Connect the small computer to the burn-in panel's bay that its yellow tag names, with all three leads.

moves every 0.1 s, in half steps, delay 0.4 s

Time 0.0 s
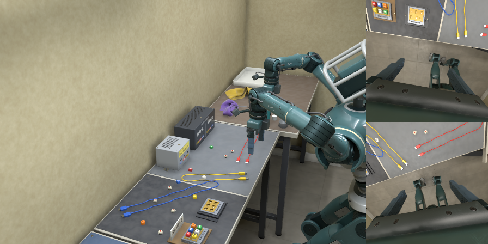C526 R597690673500600500548500588110e656648718 L566693587499600500549500587110e601643521

hold
L499500498
L496500493501498502500
L493500481501494502500
L488502470502492504500
L482504460504490504500e515522468
L482508449504488504500e520528463
L481512443504486504500e519540457
L480520441504484504500e516550456
L481526443506484504500e515558457
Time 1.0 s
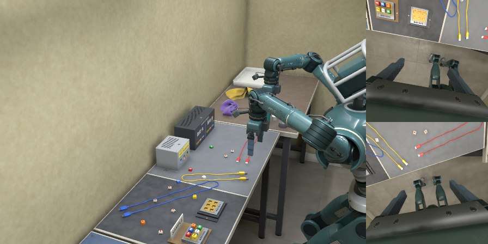C526 R597690673500600500548500588110e656648718 L563693583497600501545500589110e603647516

L482534446507486501500e509568460
L482542455507490501500e503576465
L483548470505492502500e494580474
L486550485505496502500e488580484
L486552498504500500500e478578495
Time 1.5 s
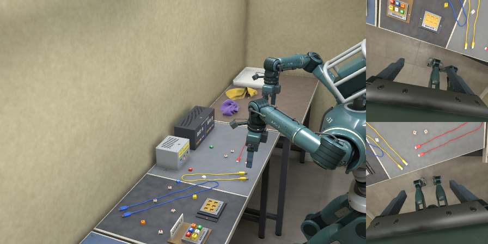C526 R597690673500600500548500588110e656648718 L558699566494600507531495595110e607661505

L485550514503504501500e469576504
L485546528502508504500
Re500500500 L486540540500510504500e458564523
L487532546498512505500e452556530
L484522554499514507500e451546537
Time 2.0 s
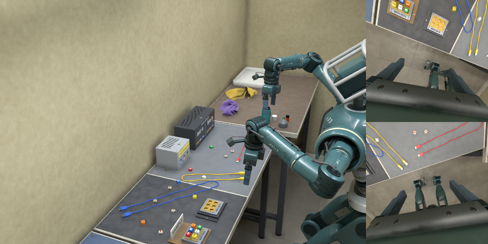C526 R597690673500600500548500588110e656648718 L554711562493599512528490595110e603683501

L488516553497514508500e455534540
L489508550495514509500e459522538
L492502546495512509500e465512533
L494500538495510509500e473508527
L497500530497508508500e477506527
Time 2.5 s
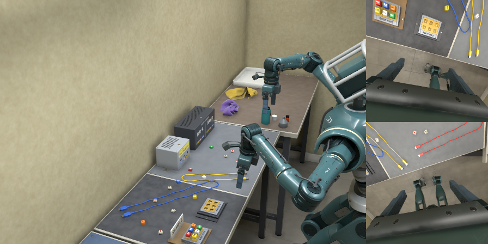C526 R597690673500600500548500588110e656648718 L550721576489599512540493591110e591696509

L497500521498506505500e486504516
L497498513499504503500e490500512
hold
L500500500
hold
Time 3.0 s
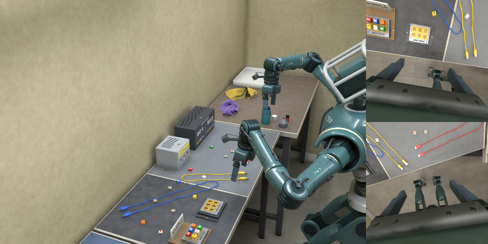C526 R597690673500600500548500588110e656648718 L549721585483598510548499588110e584699517

hold
hold
R499500498498502501500
R499502494494504501500
R500504487489506501500
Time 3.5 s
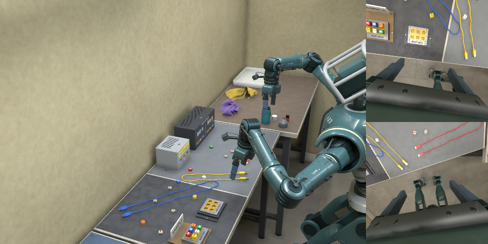C526 R597690673500600500548500588110e656648718 L548721586483598510549500587110e583699517

R499504480485510501500e506502508
R497504475479516503500e511498508
R497502470474520502500e512502512
R496500464467524501500e512508516
R495496458462528501500e513510518
R495490453457532499500e519510520
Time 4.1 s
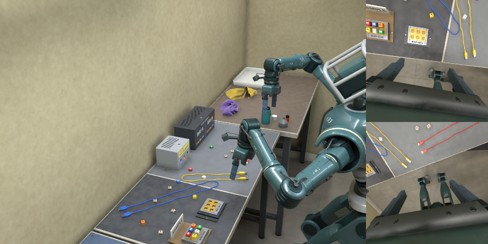C526 R597691668498599486557513581110e657649720 L548721586483598510549500587110e584698517

R491482451451538495500e520512522
R488474453447544493500e522512522
R484466454443548488500e522514522
R480456459437552484500e526516525
R473444469432556480500e528518526
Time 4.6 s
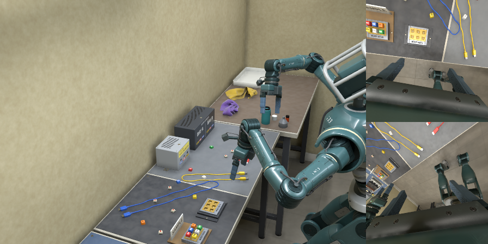C526 R595688656490587451578537550110e661651725 L548721586483598510549500587110e584698517

R469436482429558473500e530520525
R462432499424560468500e530522525
R453430519421562466500e533522526
R448432539416564461500e537522526
R446442562412564457500e538524523
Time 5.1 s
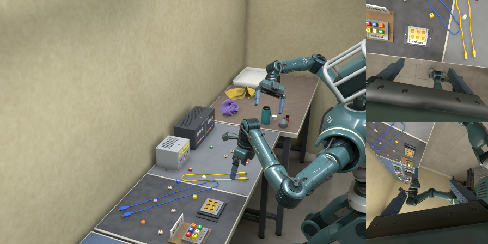C526 R588674648469550419594530482110e668655731 L548721586483598510549500587110e584698517

R444454586408566454500
R447468609406566450500
R455488625405566451500
R463514638405566451500
R475538648403568452500
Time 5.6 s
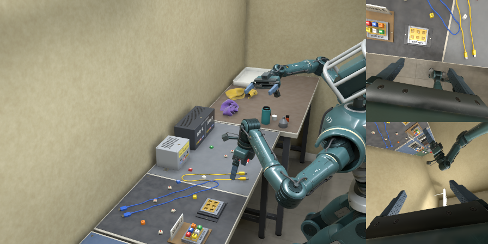C526 R575660661434508425569466436110e678661737 L548721586483598510549500587110e584699517

R492562651405568453500
R513586648408570454500e542524513
R533604640412570457500e543522510
R553618626415572459500e542522508
R572628610420572459500e538522506
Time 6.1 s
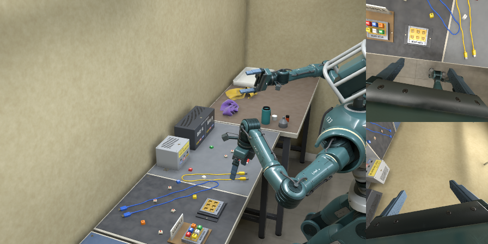C526 R567666698403501478504403477110e689668742 L548721586483598510549500587110e584699517

R588626593427572460500e538520504
R601616579431572460500
R606598566434572466500
R602570553438568470500
R595550538445562474500
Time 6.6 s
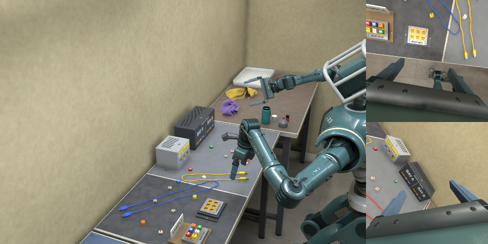C526 R583697730413542526481422559110e700674744 L548721586483598510549500587110e584698517

R588536524450554476500
R580528509455548477500
R576520500460544477500
R570514492463538480500
R560510491469530482500
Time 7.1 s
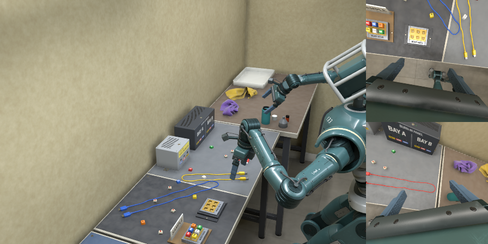C526 R610716742450580534513468594110e710678744 L548721586483598510549500587110e583699517

R552508488474524484500
R543504488480520486500
R535502489483516488500
R525500492487512491500
R517500494492508493500
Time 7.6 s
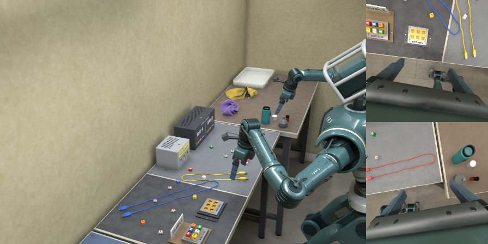C526 R628721740474595518540494591110e715680743 L548721586483598510549500587110e583699517

hold
R502500499
R500500500500500500500
hold
hold
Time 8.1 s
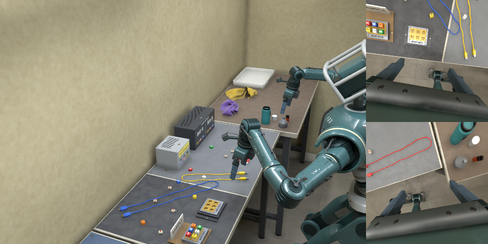C526 R634721738483598510549500587110e717681743 L548721586483598510549500587110e583699517

R489496492501492502460 L500502504500492500460
R475490481501482502460 L501502511501484502460
R452482466500468504460 L500504522502472504460
R431480451501454506460 L500508531502458504460e477504529
R413482436502440508460 L502512541502448504460e471494536
R402486428500432509460 L502512546501440506460e468482543
R398492425499430512460 L503510547501438506460e467474550
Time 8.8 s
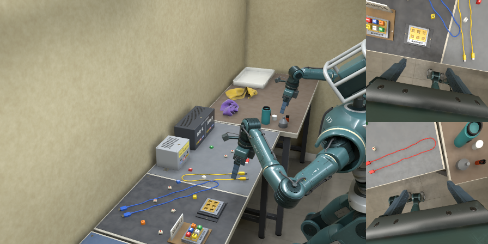C526 R629719734480598508537500593090e712679743 L548721588480598508539500592091e582700520

R398500423499428512466e405492493 L502510546501438506464e468470553
R397500422496428511500 L501510542501444506500e471472550
R397502422495428509500 L500510536498450505500e474474551
R398500423495430509500 L502506526499464503500e482476536
R401504426494432510500 L501504515501478502500e491484522
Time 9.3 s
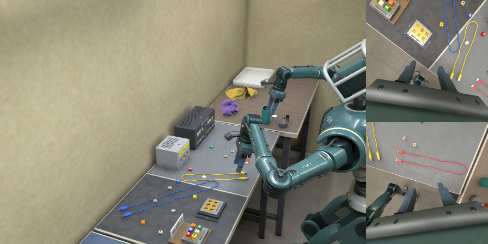C526 R601716713471595491471500596040e689673743 L549725601473596495481500598042e573695532

R413516436493440508500 L501502506501490502500
R427532447495450507500
R448556463496462504500
R463570476497474504500 L500498500
R476580483498484501500
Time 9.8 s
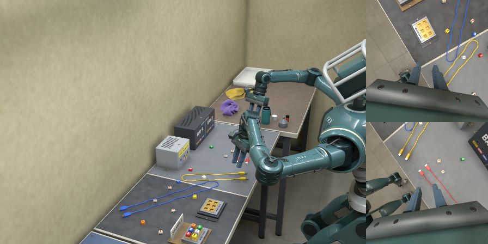C526 R577717696476593471424501565029e661676735 L549726606473595488458500591028e569690540

R480584486498488501500
R482586486499488503500e479538484
R483586488499488503500
R486576489500488500500
R487566491500490500500
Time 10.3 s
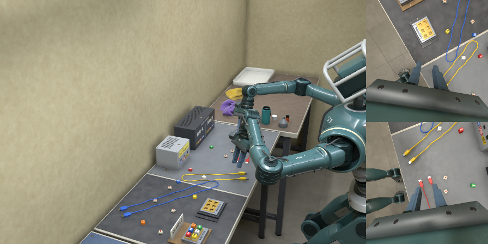C526 R566738688483591462410501544029e649687729 L549726606473595488458500591028e569690540

R490546494
R494530496498496501500
R497514499
R499504498500500500500
hold
